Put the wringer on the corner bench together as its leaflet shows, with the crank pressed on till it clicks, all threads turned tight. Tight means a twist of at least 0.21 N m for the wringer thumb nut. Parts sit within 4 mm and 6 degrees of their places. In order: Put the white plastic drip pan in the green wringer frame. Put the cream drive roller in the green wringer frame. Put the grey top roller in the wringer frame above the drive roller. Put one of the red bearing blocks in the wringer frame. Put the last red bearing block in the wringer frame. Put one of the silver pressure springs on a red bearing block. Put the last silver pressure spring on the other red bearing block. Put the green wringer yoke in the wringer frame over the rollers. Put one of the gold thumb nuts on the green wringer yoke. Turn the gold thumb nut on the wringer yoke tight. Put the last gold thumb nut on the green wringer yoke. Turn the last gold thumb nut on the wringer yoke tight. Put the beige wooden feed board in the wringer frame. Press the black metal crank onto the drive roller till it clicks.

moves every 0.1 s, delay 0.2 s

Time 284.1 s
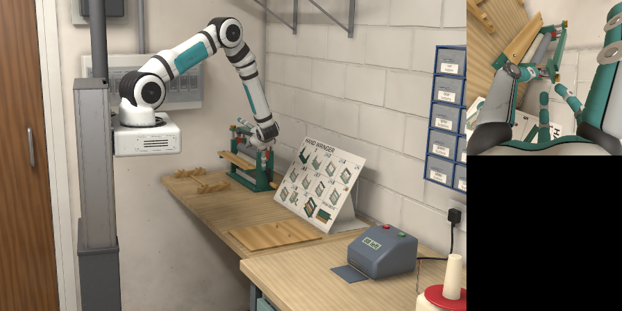C514 R529623809492535593589460523040t500472647i612463629m516523646r484522646l387463629e493510720

R513519522513496492500
R511520519512496492500
R510519516511496493500
R508519513509497494500
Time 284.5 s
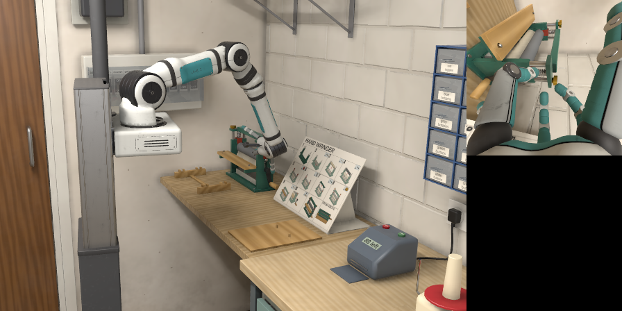C514 R535630820488518598581445520040t500472647i612463629m516523646r483522646l387463629e499530726

R506518511508498495500
R504515507505499497500
R502512503503500498500
R500506500
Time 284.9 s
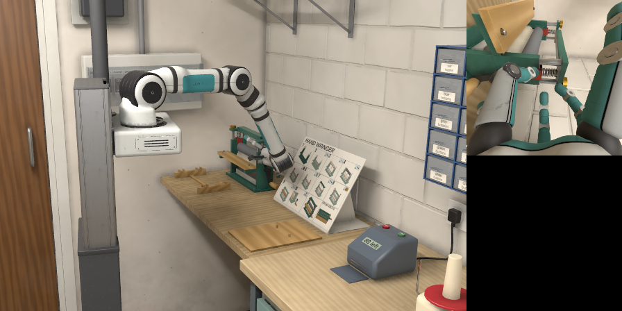C514 R539639826484506598575436516040t500472647i612463629m516523646r483522646l387463629e501551728

hold
hold
hold
hold
R500498498
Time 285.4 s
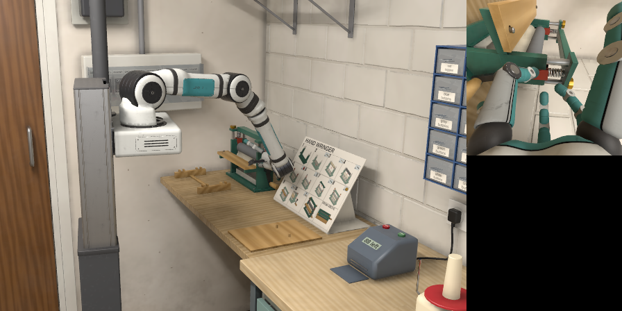C514 R539641827484504599574435515040t500472647i612463629m516523646r483522646l387463629e501557728

hold
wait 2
R500502499
R502505500
R503506500
